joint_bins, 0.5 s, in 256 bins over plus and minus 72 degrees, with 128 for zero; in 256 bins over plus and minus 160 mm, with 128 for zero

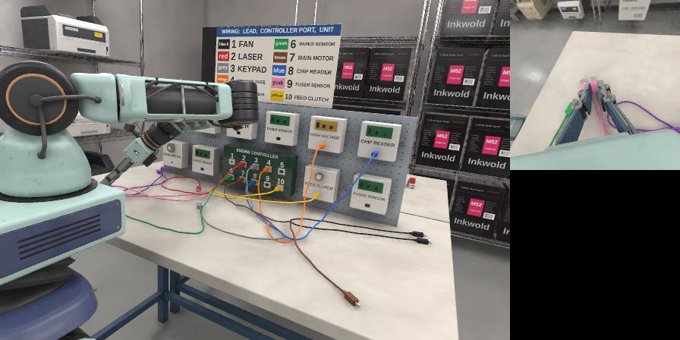R joints 31 89 77 104 -51 50 -66, 393 334 51, -34 62 -71, 88 48 0, 15. Torso joints 416. Base. Camera -257 -544 369, 85 46 -24, 49 -87 7

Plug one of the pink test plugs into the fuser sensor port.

164 116 135 150 132 123 139 0 127 128 128 128
